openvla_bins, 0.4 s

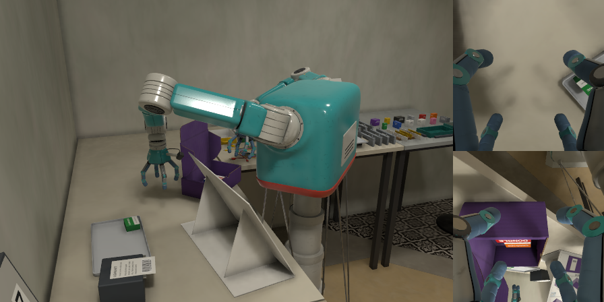R 59 11 1772, -25 96 -15, 32 -6 -95, 80, tips 0 -47 123, 46 0 123, 0 46 123, -47 0 123. L -237 106 1446, 2 94 35, 38 31 -87, 96, tips 0 55 123, 55 0 123, 0 -55 123, -55 0 123. Base. Camera 1538, -1 -94 -34

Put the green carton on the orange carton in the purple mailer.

128 128 128 128 128 128 161 128 128 128 128 128 128 128 128 128 128 128 128 89 161 63 129 124 128 194 128 128 128 128 128 128 128 128 128 128 128 128 128 128 128
